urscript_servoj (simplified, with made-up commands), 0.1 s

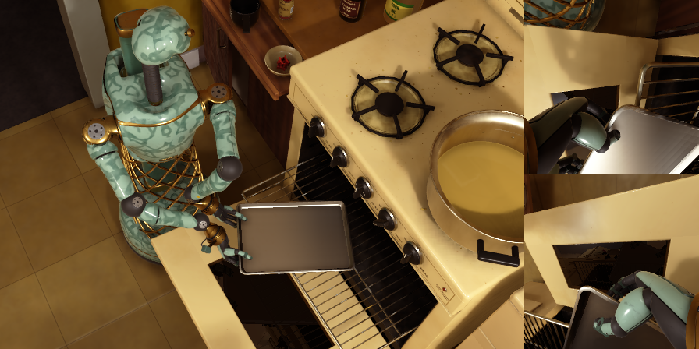R joints 65 -4 71 62 28 29 59, 473 138 199, 67 74 -11, -3 -12 -99, 37, tips 13 15 104, 17 64 106, 4 64 105. L joints 89 -9 31 105 -114 -83 4, 333 182 198, 56 83 -8, 2 9 100, 0, tips 11 -37 101, 16 -47 104, 1 -48 103. Torso joints 409. Camera 1214 -192 2097, -46 22 -86, 36 93 4
right: servoj([1.1388, -0.0777, 1.2368, 1.0786, 0.4897, 0.5118, 1.0220])
right: rq_move(138)
right: set_thumb([0.013, 0.015, 0.104])
right: set_index([0.017, 0.064, 0.106])
right: set_middle([0.004, 0.064, 0.105])
left: servoj([1.5524, -0.1500, 0.5422, 1.8279, -1.9837, -1.4502, 0.0612])
left: rq_move(255)
left: set_thumb([0.011, -0.037, 0.101])
left: set_index([0.016, -0.047, 0.104])
left: set_middle([0.001, -0.048, 0.103])
set_torso([0.409])

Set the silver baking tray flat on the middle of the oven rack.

right: servoj([1.1232, 0.0592, 1.2621, 1.3079, 0.3640, 0.6047, 1.0938])
right: rq_move(112)
right: set_thumb([0.013, 0.010, 0.104])
right: set_index([0.017, 0.067, 0.105])
right: set_middle([0.004, 0.068, 0.105])
left: servoj([1.5511, -0.1537, 0.5390, 1.8299, -1.9875, -1.4571, 0.0729])
left: set_thumb([0.014, -0.060, 0.088])
left: set_index([0.017, -0.027, 0.094])
left: set_middle([0.005, -0.033, 0.095])
